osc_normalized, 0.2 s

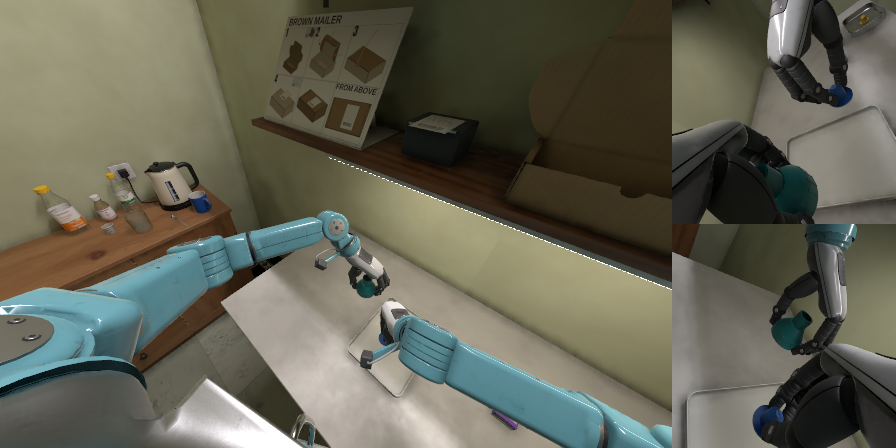R 378 35 971, 0 0 -100, 91 41 0, 10, tips 14 33 125, 21 60 127, 4 55 125. L 479 126 970, 0 0 -100, -17 98 0, 45, tips 15 -16 124, 21 -76 125, 4 -77 125. Base. Camera 107 39 1514, 69 34 -64, 44 -90 0

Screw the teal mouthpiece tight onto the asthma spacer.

[0.000, 0.000, 0.000, 0.000, 0.000, 0.000, 1.00, 0.000, 0.000, 0.000, 0.000, 0.000, 0.000, 0.000, 0.000, 0.000, 0.000, 0.000, 0.000, 0.000, 0.000, 0.000, 0.37, 0.000, 0.000, 0.000, 0.000, 0.000, 0.000, 0.000, 0.000, 0.000, -0.051, -0.202, -0.145]
